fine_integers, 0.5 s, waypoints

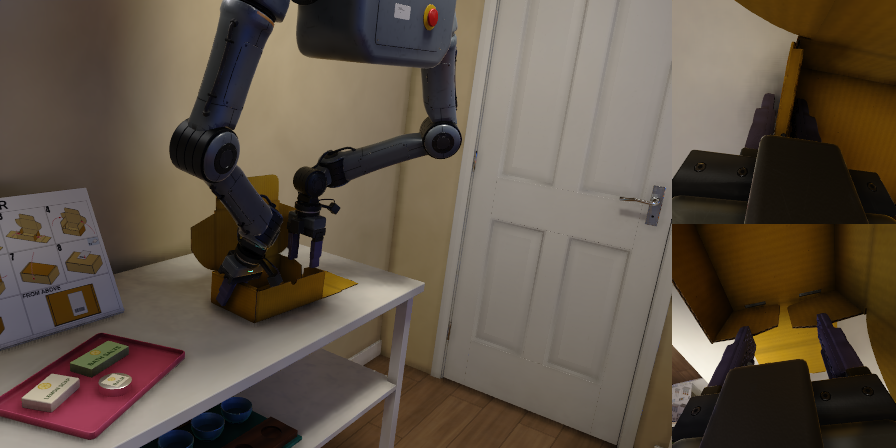R 261 -143 89, 1 0 -100, 100 -2 1, 68. L 284 96 31, 42 7 -90, 2 -100 -7, 21. Base. Camera -756 1009 610, 60 -75 -26, -76 -64 9
26135,-14257,8892,22361,21938,102,6798,28416,9561,3079,-30003,-63,-6673,2148,0,0,0

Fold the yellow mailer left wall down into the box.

26138,-14208,8766,22361,21932,117,6800,28410,9754,3065,-29973,-57,-6678,19,3,-7,0
